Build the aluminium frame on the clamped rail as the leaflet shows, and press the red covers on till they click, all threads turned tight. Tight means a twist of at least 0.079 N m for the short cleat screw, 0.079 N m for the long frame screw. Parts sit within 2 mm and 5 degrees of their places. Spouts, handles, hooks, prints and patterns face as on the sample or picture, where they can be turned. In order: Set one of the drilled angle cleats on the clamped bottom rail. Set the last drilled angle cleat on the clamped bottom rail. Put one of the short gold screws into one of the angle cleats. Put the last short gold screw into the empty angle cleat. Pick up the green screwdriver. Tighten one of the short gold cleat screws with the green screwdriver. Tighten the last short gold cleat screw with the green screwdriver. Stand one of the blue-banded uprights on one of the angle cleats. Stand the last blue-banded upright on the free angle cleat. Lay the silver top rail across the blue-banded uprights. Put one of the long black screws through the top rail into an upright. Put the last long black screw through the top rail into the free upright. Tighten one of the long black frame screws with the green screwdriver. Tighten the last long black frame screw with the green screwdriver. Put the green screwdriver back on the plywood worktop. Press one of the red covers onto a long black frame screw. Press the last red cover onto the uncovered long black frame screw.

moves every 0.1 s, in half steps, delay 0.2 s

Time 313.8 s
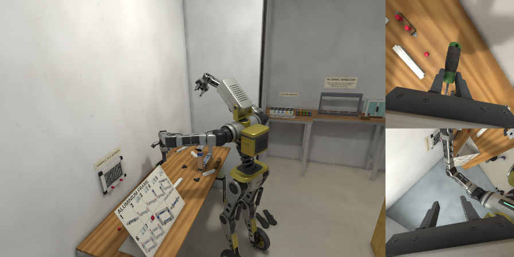C523 R505608680465534413557582509050e584625709 L428734642490599490464506593026e458661583

L455548457482464529500
L453548456482464529500
L453546456484466530500e503524541
L458546457484468530500
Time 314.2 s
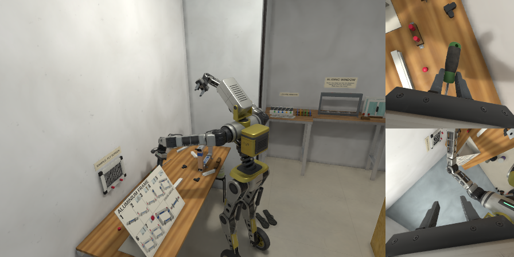C523 R505608680465534413557582509050e584625709 L417745632474592471438508578026e458666589

L463544463485470526500
L471542469488476521500
L484534482493486512500
L495524493
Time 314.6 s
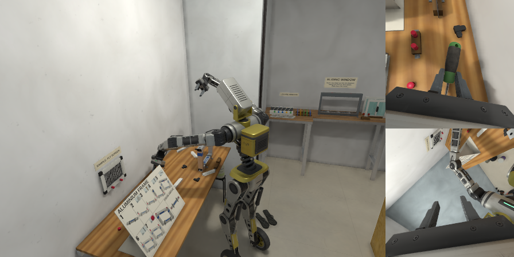C523 R505608680465534413557582509050e584625709 L408755624466581453421502561026e461674599

L500512500
L500504500500500500500
hold
hold
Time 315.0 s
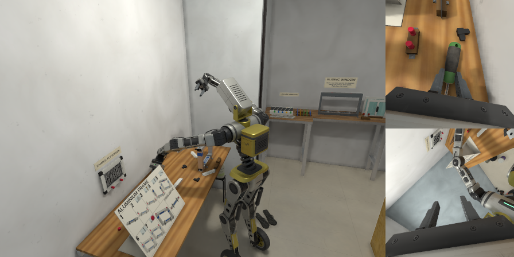C523 R505608680465534413557582509050e584625709 L407760622465579450418500558026e462677601

L500506500
L500514500
L502518501
L502514501
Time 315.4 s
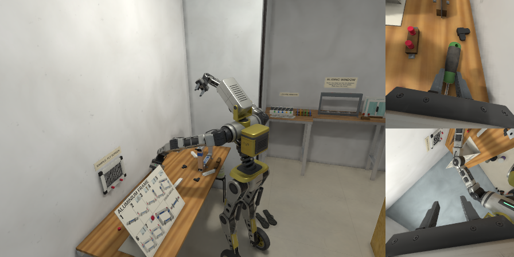C523 R505608680465534413557582509050e584625709 L407761622465579450418500557026e462678602

L500508500
hold
hold
hold
